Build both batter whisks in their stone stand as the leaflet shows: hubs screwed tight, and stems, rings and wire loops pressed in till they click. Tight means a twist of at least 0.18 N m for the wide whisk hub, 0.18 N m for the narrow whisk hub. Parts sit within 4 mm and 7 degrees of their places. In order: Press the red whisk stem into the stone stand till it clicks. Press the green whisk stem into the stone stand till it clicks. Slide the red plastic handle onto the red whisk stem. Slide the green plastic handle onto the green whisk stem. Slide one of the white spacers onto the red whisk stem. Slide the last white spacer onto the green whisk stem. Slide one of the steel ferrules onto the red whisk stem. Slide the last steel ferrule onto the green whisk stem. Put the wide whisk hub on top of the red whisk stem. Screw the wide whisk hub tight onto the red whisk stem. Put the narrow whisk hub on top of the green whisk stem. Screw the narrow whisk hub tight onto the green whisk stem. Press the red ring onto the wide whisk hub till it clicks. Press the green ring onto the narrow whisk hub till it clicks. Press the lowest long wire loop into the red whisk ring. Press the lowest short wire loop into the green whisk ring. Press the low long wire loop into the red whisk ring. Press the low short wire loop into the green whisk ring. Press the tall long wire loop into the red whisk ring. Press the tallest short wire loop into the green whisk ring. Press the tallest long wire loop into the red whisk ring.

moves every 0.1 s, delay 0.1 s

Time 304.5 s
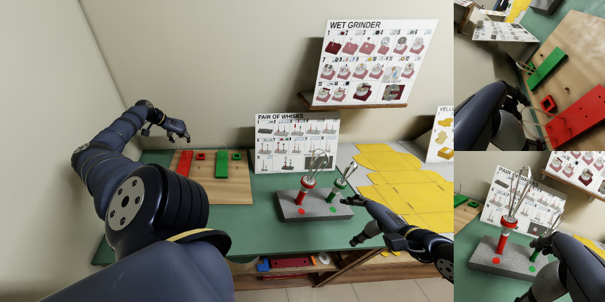C542 R591622311476593528518477595096t515488623i521606624m504606625r487607622l472604602e605591194 L444631416500597526400500499039t515491624i515417626m506457574r490460566l479461559e415578329 E561542

L500494500t501488499i501512499m500500497r500500497l501499497
L500490500t500487499i501512499m500500497r500500497l501499497
L500486500m500500497
L501483499m500500497r500500497l500500498
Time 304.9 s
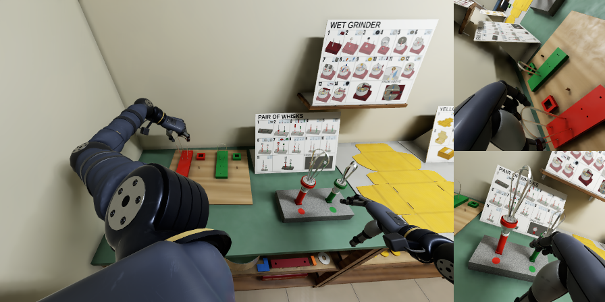C542 R591622311476593527518477595096t515488623i521606624m504606625r487607622l472604602e605591194 L444629416500597526400500499037t515489624i515418625m506457570r490460562l479460556e415578329 E561542

L501482499
L500486500t501488499m500500497r500499497l500500498
hold
Lm500500497l500499498
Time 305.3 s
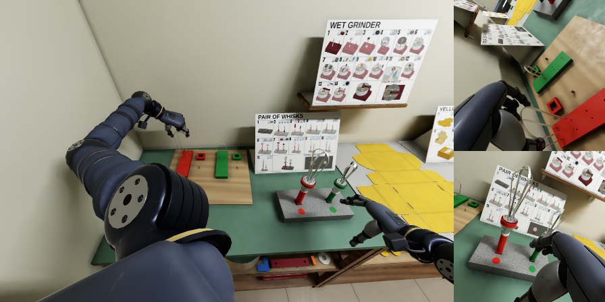C542 R591622311476593528518477595096t515488623i521606624m504606625r487607622l472604602e605591195 L444622416500597526400500499037t515489624i515418625m506457567r490460559l479460553e414575329 E561542

hold
Lm500499498r500499499
L505493497500499500500
L513483493500497500500
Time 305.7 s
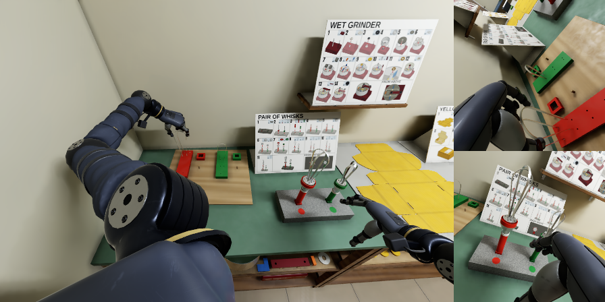C542 R591622311476593527518477595096t515488623i521606624m504606625r487607622l472604602e605591194 L444621416500597526400500499037t515489624i515418625m506456564r490459557l478459552e414575329 E561542

L523474489500495500500m500499499r500499499l500499499
L533470486500493500500
L541469486500491500500
L544470487500490500500
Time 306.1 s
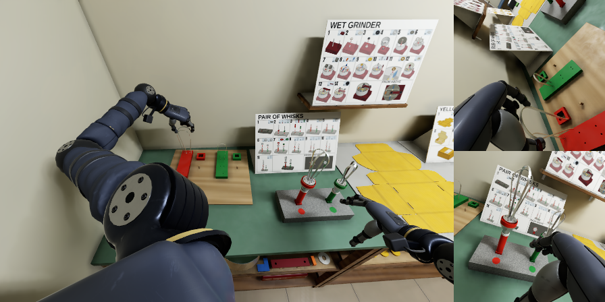C542 R591622311476593527518477595096t515488623i521606624m504606625r487607622l472604602e605591194 L453612412498597526400500492038t515489624i515418625m506455563r490458556l478458551e411573326 E561542

L546472489500490500500e501491505
L547473490500490500500e505492510
L547473491500489499500
L547474491500488499500
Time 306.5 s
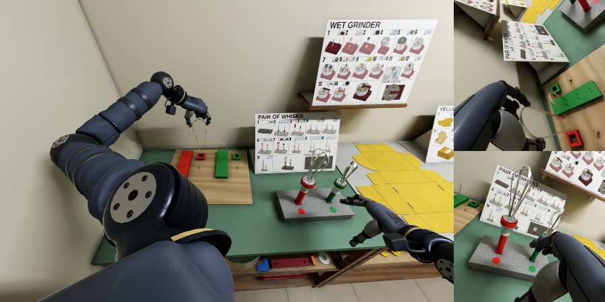C542 R591622311476593527518477595096t515488623i521606624m504606625r487607622l472604602e605591195 L473599407493596525403499477038t515489624i515418625m506455563r490458556l478458551e411569328 E561542

L547474491500487499500
L547474491500487500500
L547474489499487500500
L547473488499487500500e528488529
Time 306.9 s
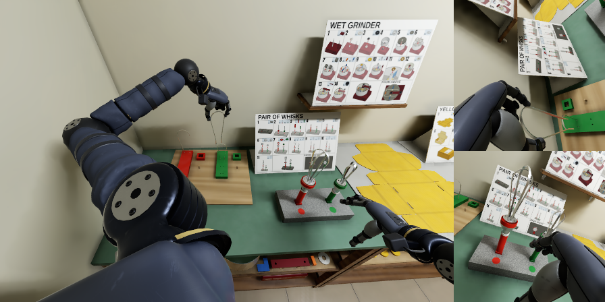C542 R591622311476593528518477595096t515488623i521606624m504606625r487607622l472604602e605591195 L493588403489596524409500459038t515489624i515418625m506455563r490458556l478458551e417563336 E561542

L545473485500487500500e532488529
L544473482501487500500e534487527
L543473480500486500500
L542472477500486499500
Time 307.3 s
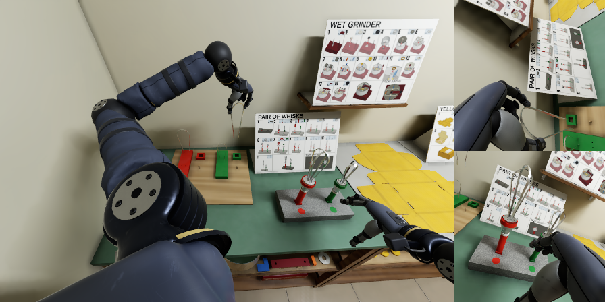C542 R591622311476593527518477595096t515488623i521606624m504606625r487607622l472604602e605590194 L513576397484596521419500442038t515489624i515418625m506455563r490458556l478458551e430557349 E561542

L540474474500487500500
L539474472500487500500
L537473470500487500500
L536474468500487500500e552474511
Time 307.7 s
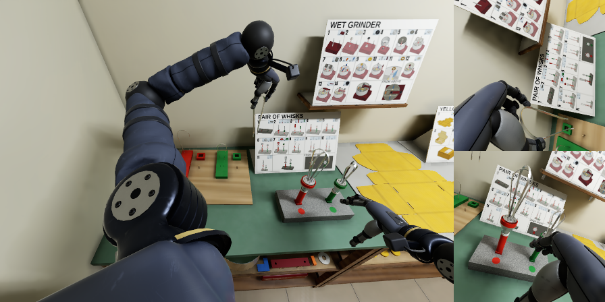C542 R591622311476593527518477595096t515488623i521606624m504606625r487607622l472604602e605591194 L531564386481597518432500426038t515489624i515418625m506455563r490458556l478458551e450549359 E561542

L535474467500488500500e551474507
L534473467500488500500e553472502
L535476466500489501500e551467496
L536476466500489501500e545456488
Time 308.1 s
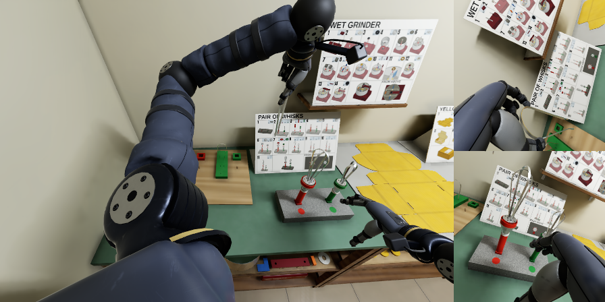C542 R591622311476593528518476595096t515488623i521606624m504606625r487607622l472604602e605591194 L546553371478597514447500415038t515489624i515418625m506455563r490458556l478458551e472538362 E561542

L537477467500490500500e541452481
L538478468500490500500e541455476
L539487469500491500500e540460473
L540499472500492500500e537466471
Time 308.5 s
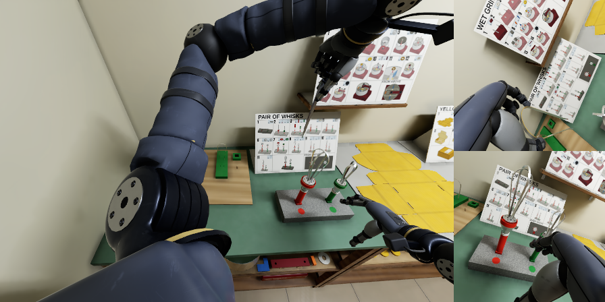C542 R591622311476593527518477595096t515488623i521606624m504606625r487607622l472604602e605591195 L563543357476596510462500408038t515489624i515418625m506455563r490458556l478458551e492519355 E561542

L531517481500494499500e526476476
L515538492500497499500e509488488
L502551499e500500500
L498554502e501510507
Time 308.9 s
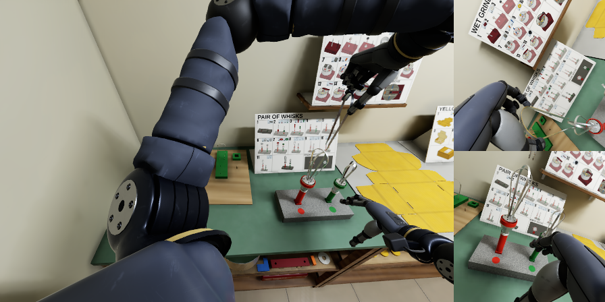C542 R590622311476593528518476595096t515488623i521606624m504606625r487607622l472604602e605591195 L575550348475596508470500404038t515489624i515418625m506455563r490458556l478458551e502508345 E561542

L498554501e505517510
L500552500e507519509
L501545499e507520509
L500535499e506519508
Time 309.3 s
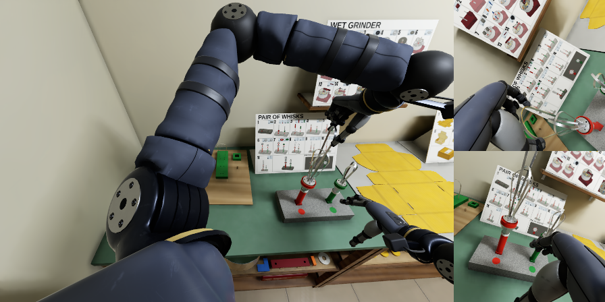C542 R591622311476593527518477595096t515488623i521606624m504606625r487607622l472604602e605591194 L575574348475597508470500404038t515489624i515418625m506455563r490458556l478458551e505514348 E561542

L499522500
L499509500
hold
hold
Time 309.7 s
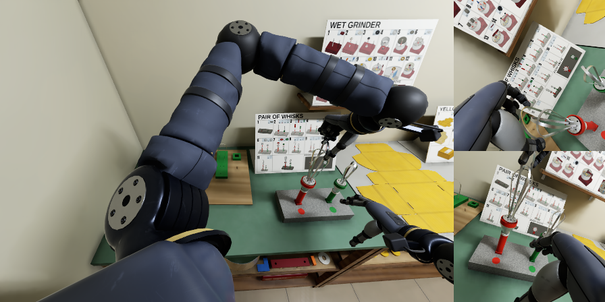C542 R591622311476593527518477595096t515488623i521606624m504606625r487607622l472604602e605591194 L575584348475597508470500405038t515489624i515418625m506455563r490458556l478458551e506519350 E561542

hold
L500500500
L499500501500499500500
L499501500
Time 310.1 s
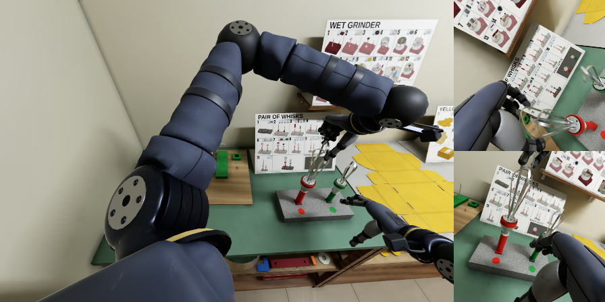C542 R591622311476593528518476595096t515488623i521606624m504606625r487607622l472604602e605591195 L575584348475597508470500405038t515489624i515418625m506455563r490458556l478458551e506519351 E561542

L499503500
L500503500
L500502500
L500501500
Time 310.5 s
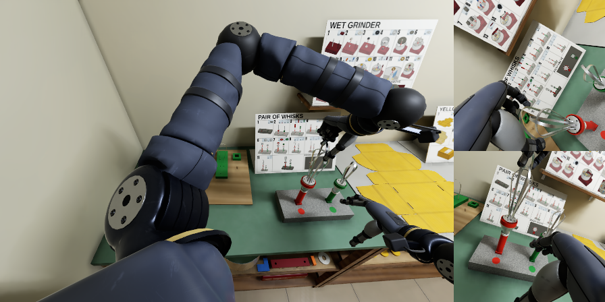C542 R591622311476593528518476595096t515488623i521606624m504606625r487607622l472604602e605591195 L575585348475597507471500404038t515489624i515418625m506455563r490458556l478458551e507520351 E561542

hold
hold
L500500499
L500500499500499500500
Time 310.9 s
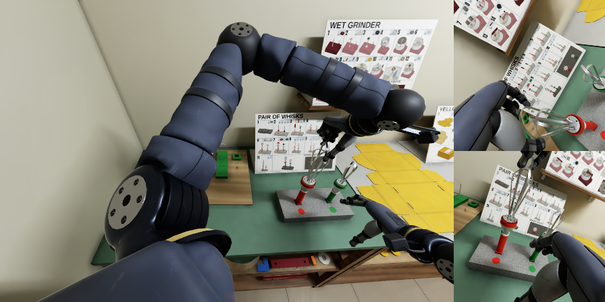C542 R591622311476593528518477595096t515488623i521606624m504606625r487607622l472604602e605591194 L575585348475597507471500404038t515489624i515418625m506455563r490458556l478458551e507520351 E561542

L500501499
hold
L500502500
L500503500
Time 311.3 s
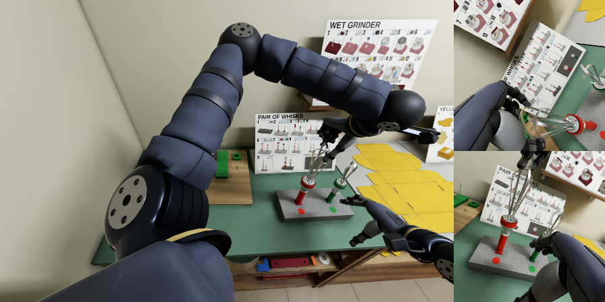C542 R591622311476593528518477595096t515488623i521606624m504606625r487607622l472604602e605591194 L575586348475597507472500404038t515489624i515418625m506455563r490458556l478458551e507520351 E561542

L500504500
L500503500
hold
Lt500488499i502513499r499499500
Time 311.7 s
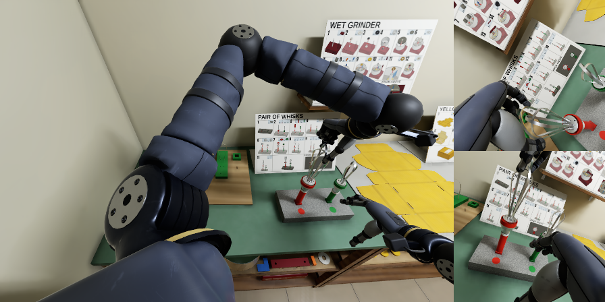C542 R591622311476593528518477595096t515488623i521606624m504606625r487607622l472604602e605591194 L575587348475597507472500404038t515489624i515418625m506455563r490458556l478458551e507521351 E561542

hold
hold
L500504500
L500508500
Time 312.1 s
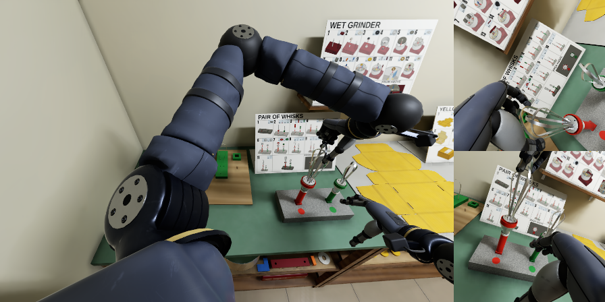C542 R591622311476593528518477595096t515488623i521606624m504606625r487607622l472604602e605591194 L575587348475597507472500404038t515489624i516418625m506455563r490457556l478458551e507521351 E561542

L499510500
L500510499
L500512499
L500513500
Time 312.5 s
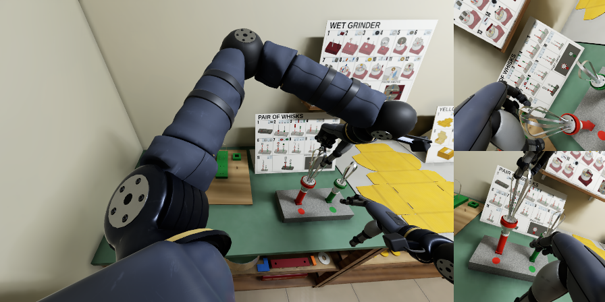C542 R591622311476593528518476595096t515488623i521606624m504606625r487607622l472604602e605591195 L575591348475597507472500404038t514489624i516418625m506455563r490457556l478458551e508522351 E561542

L499512500
L499514501t503487499i500511499
hold
L499512500
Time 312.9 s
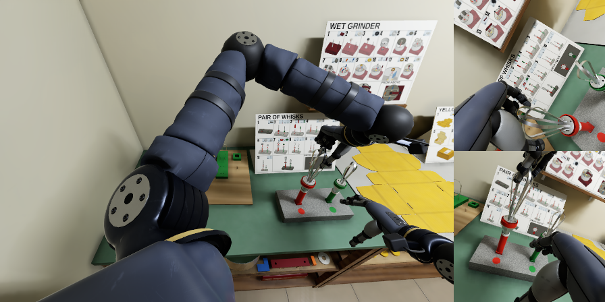C542 R591622311476593528518476595096t515488623i521606624m504606625r487607622l472604602e606591195 L576592349476597508472501404039t513490624i515419625m506454561r490457556l478458551e509524352 E561542

L499507500
L499501500
L499497500
L499495500
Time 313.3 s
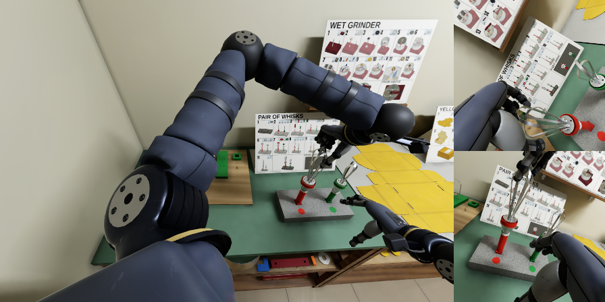C542 R591622311476593527518477595096t515488623i521606624m504606625r487607622l472604602e605591194 L575592348475597507472500404038t514490624i515419625m506455562r490457556l478458551e508523351 E561542

Le499495498
Lt501488499i501512499
hold
hold
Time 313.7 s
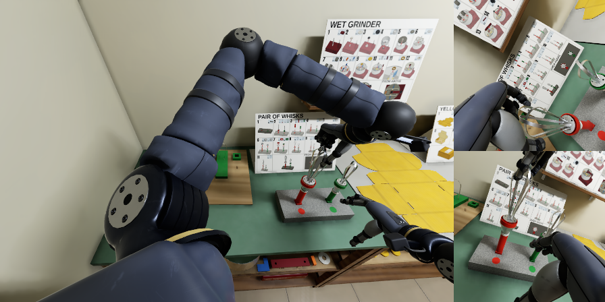C542 R590622310476593527518477595096t515488623i521606624m504606625r487607622l472604602e605590194 L575591348475597507472500404038t515490624i516418625m506455562r490457556l478458551e508522351 E561542

Lt500491500i500509500
Lt500497500i500503500
Lt500501500i500499500
L500497499t500502500i500498500
Lt500503500i500497500
Lt500504500i500496500
